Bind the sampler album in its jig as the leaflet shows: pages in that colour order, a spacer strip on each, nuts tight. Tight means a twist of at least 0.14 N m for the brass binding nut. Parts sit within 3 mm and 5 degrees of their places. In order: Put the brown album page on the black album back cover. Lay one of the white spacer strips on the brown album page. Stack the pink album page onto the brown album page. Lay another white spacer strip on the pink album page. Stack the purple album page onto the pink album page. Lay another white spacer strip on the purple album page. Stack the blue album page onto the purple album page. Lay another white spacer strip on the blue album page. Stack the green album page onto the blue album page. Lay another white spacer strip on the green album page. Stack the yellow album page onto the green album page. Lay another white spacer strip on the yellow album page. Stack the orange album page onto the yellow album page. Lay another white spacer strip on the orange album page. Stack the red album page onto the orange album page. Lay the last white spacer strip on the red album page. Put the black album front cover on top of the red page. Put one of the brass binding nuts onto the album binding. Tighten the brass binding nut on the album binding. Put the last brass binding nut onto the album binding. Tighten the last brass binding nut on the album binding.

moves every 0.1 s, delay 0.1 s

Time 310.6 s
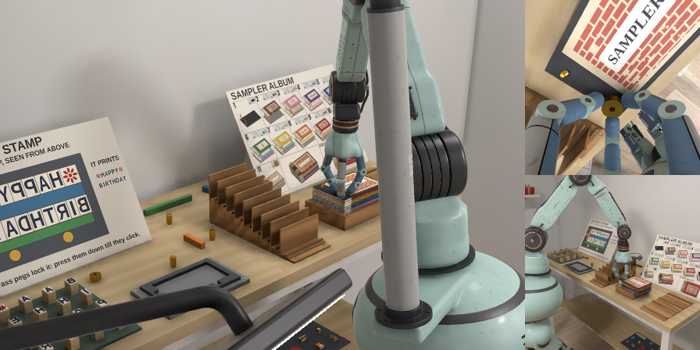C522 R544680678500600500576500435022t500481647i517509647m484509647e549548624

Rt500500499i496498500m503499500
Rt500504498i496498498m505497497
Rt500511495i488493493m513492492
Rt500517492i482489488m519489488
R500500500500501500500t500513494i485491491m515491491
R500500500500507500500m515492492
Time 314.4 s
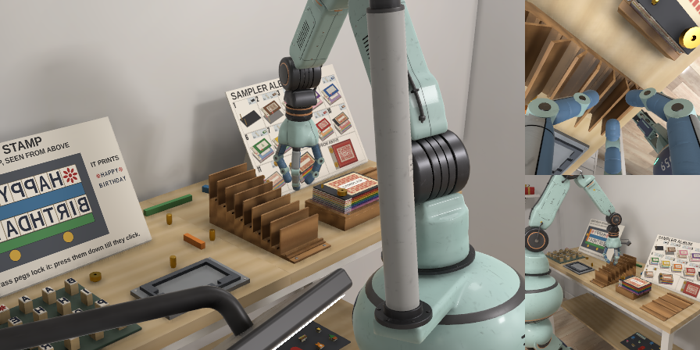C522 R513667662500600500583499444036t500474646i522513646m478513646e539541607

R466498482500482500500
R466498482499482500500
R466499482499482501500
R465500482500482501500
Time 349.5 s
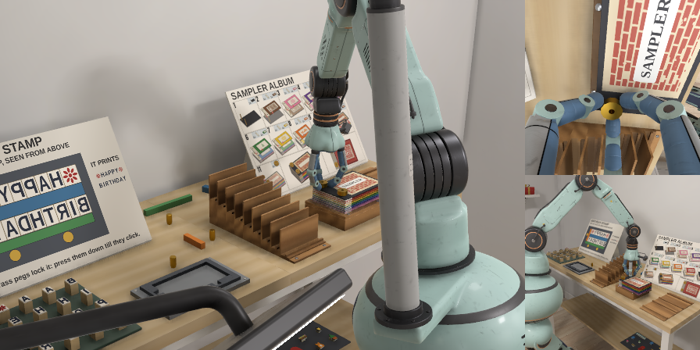C522 R534680690500600499535500406026t500478646i517509646m482511647e544554630

Rt500499500
R500500500500496500500
R500500500500477500500i501501500m499500500
R500500500500456500500
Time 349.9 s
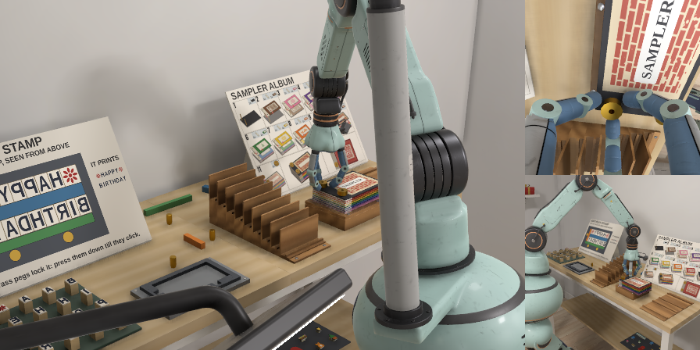C522 R534680690500600499549500413030t500477646i520511646m480512647e544554630

R500499500500447500500
R500499500500446500500
R500500500500446500500
R500500500500446500500
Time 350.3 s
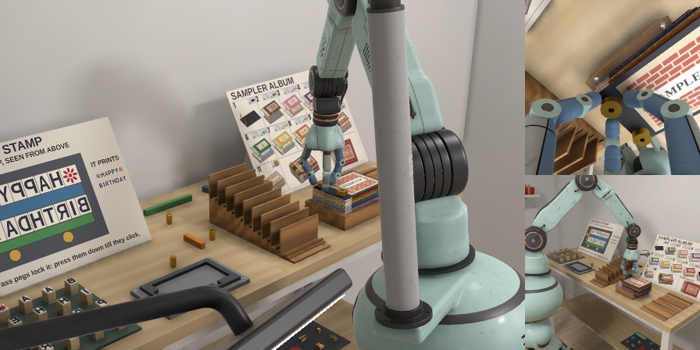C522 R534680690500600499599500486030t500477646i520511646m480512647e544554630

R500500500500445500500
R500500500500445501500
R500500500500445501500
R500500501500446500500
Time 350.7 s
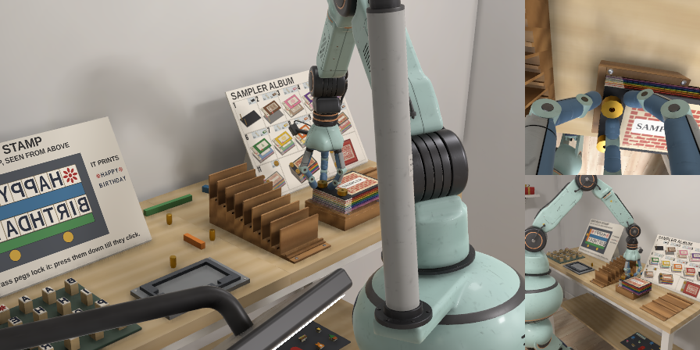C522 R534680690500600499576501565030t500477646i520511646m480512647e544554630

R500499500500446500500
R500499500500445500500
R500500500500446500500
R500500500500445500500
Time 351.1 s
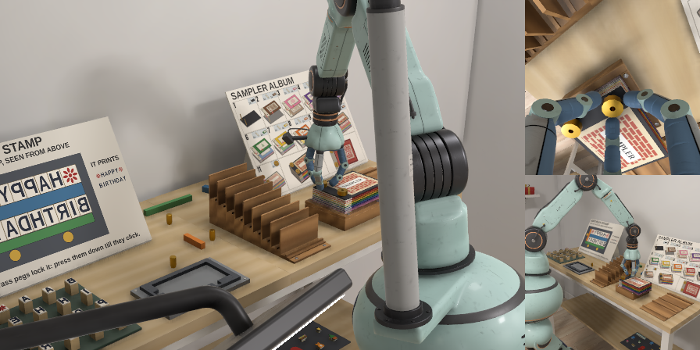C522 R534679690500600499513501599030t500477646i520511646m480512647e544554630

R500500500500446500500
R500500500500445500500
R500500500500445500500
R500500500500445500500
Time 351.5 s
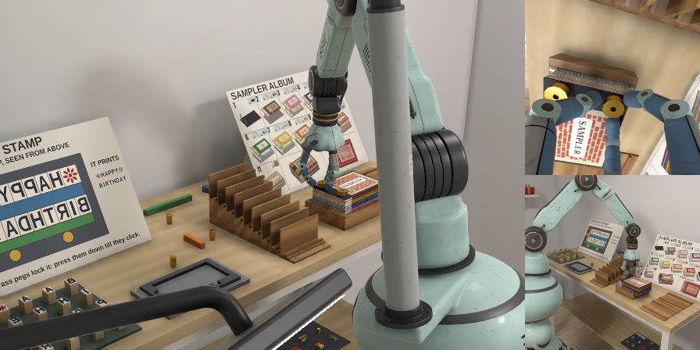C522 R534679690500600500428500569030t500477646i520511646m480512647e544554630

R500500500500446500500
R500500500500446500500
R500499500500445500500
R500499500500446500500
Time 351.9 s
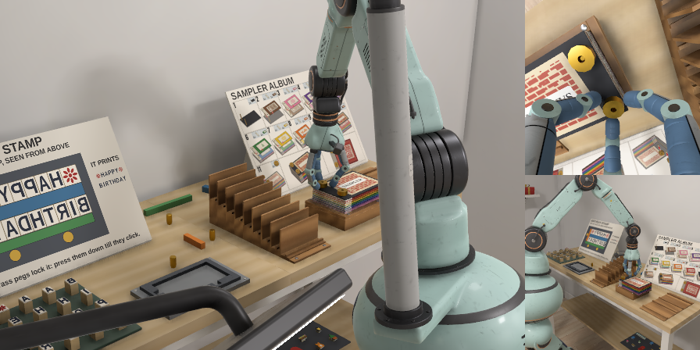C522 R534679690500600500400500493030t500477646i520511646m480512647e544554630

R500500500500446500500
R500500500500445500500
R500500500500445500500
R500500500500445500500
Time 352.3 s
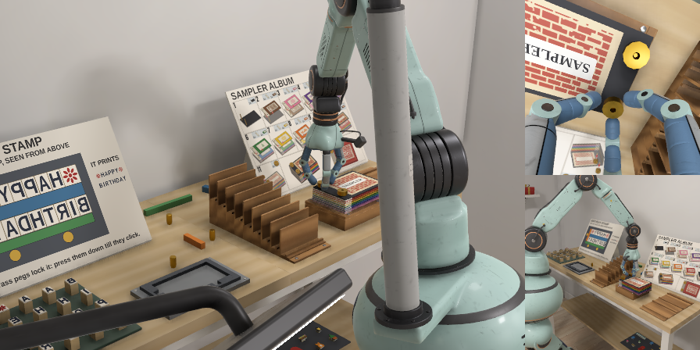C522 R534679690500600499430500428030t500477646i520511646m480512647e544554630

R500500500500445500500
R500500500500449500500t500504500i496498500m504497500
R500500500500469500500
R500500500500489500500i496498500m505497500
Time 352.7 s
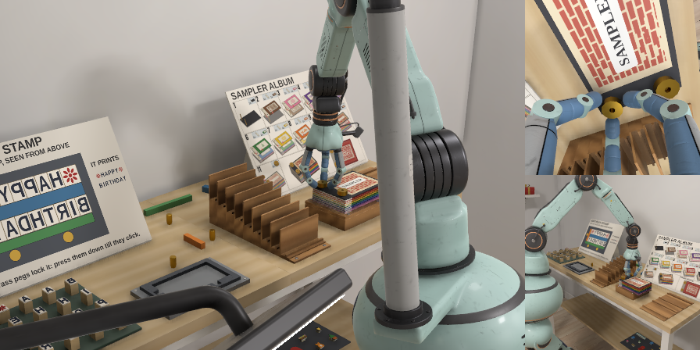C522 R534679690500600499492499400025t500480646i518510646m482510647e544554630

Rt500504500i496498500m501500499
Ri496498500m500500499
Rt500499500i498499500
Rt500502499i497498498m507497498
R500500500500504500500t500504498i495496497m509495497
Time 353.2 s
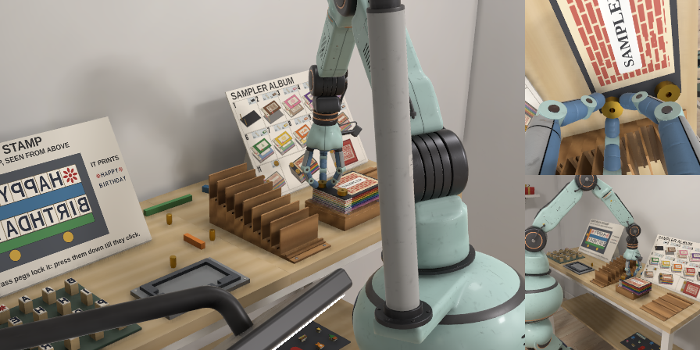C522 R534679690500600499493499400021t500481646i515509646m483510647e544554630

R500500501500523500500i496497497m508496497
R500500501500544500500i494497497m508496497
R500500500500553500500t500505498i492497497m507494497
R500500500500555500500t500506497i491497496m508493496
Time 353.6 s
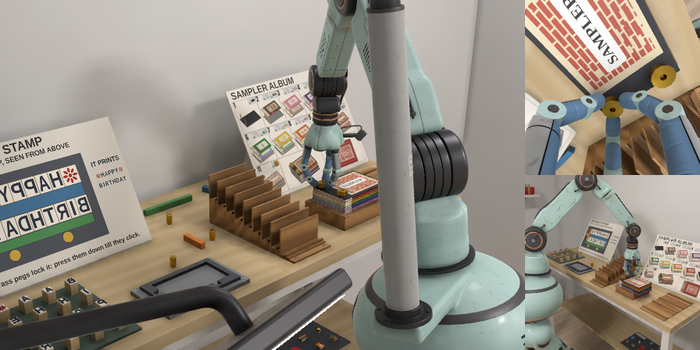C522 R534679690500600499441499419020t500482646i516508646m484510647e544554630

R500500500500554500500t500507497i489496495m509493495
R500500500500554500500t500508497m510493495
R500500500500554500500i489496495
R500500500500555500500
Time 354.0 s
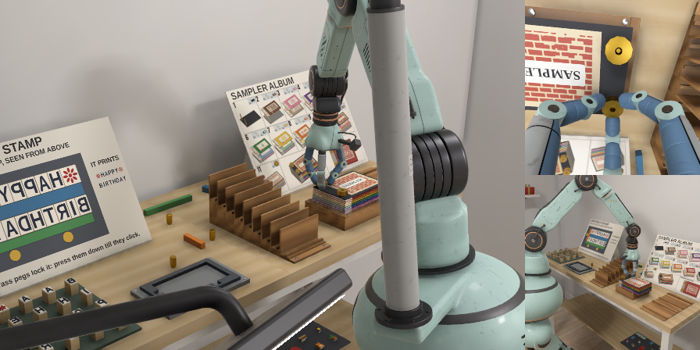C522 R534679690500600500401500488019t500482646i515508646m485509646e544554630

R500500500499555500500
R500500500499555500500
R500500500500555500500
R500500500500554499500
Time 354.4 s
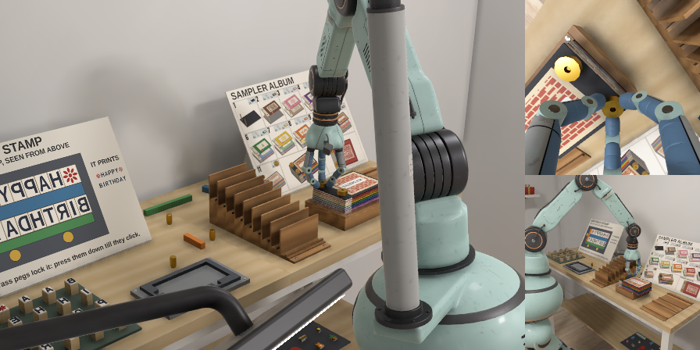C522 R534679690500600499432500573019t500483646i515508646m485509646e544554630

R500500500500555500500
R500500500500555500500
R501500500500554500500
R501500500500554500500
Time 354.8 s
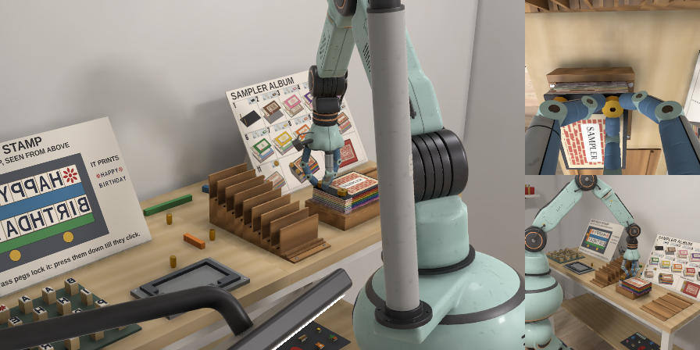C522 R534679690500600499498501600019t500483646i515508646m485509646e544554630

R500500500500555500500i488496494m509492495
R500500500500555500500
R500500500500555500500
R500500500500555500500
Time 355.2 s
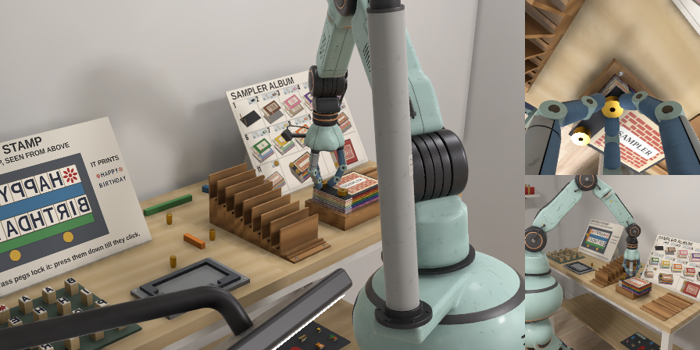C522 R534679690500600499574500568019t500482646i515508646m484508646e544554630

R501500500500554500500
R501500500500554500500
R500500500500555500500
R500500500500555500500
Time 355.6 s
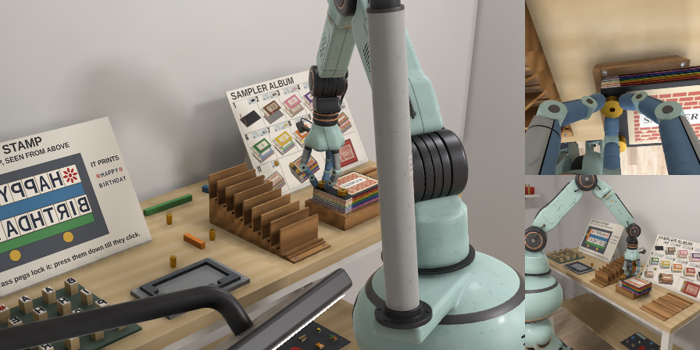C522 R534680690500600499600500492019t500482646i515508646m484508646e544554630

R500500500500555500500
R500500500500555500500t500508496i489495495m510494495
R500500500500555499500
R500500500500551499500t500506497i492496496m508496496
